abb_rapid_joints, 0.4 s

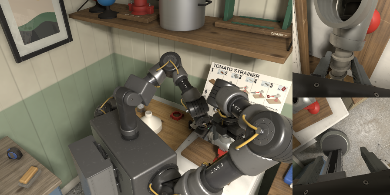R joints 159 31 -114 128 -64 54 -173, 342 -202 390, 0 0 -100, 0 -100 0, 85. L joints 120 -4 -114 112 -71 -4 -56, 510 29 169, 45 9 -89, -87 -17 -46, 44. Torso joints 731. Base. Camera -235 -622 1076, 42 71 -56, 84 -54 -6
T_ROB_R: MoveAbsJ [158.9,30.8,-113.8,127.7,-63.5,54.1,-172.8], vmax, fine, tool0;
T_ROB_R: g_MoveTo 84.8;
T_ROB_L: MoveAbsJ [120.0,-4.2,-114.4,111.5,-70.5,-3.6,-56.2], vmax, fine, tool0;
T_ROB_L: g_MoveTo 43.9;
Set_torso [730.9];
Set_base [0.0,0.0,0.0];

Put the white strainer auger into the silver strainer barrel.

T_ROB_R: MoveAbsJ [158.9,30.9,-113.8,127.7,-63.5,54.1,-172.8], vmax, fine, tool0;
T_ROB_L: MoveAbsJ [119.8,-5.7,-114.0,109.6,-70.6,-3.0,-56.5], vmax, fine, tool0;
T_ROB_L: g_MoveTo 33.9;
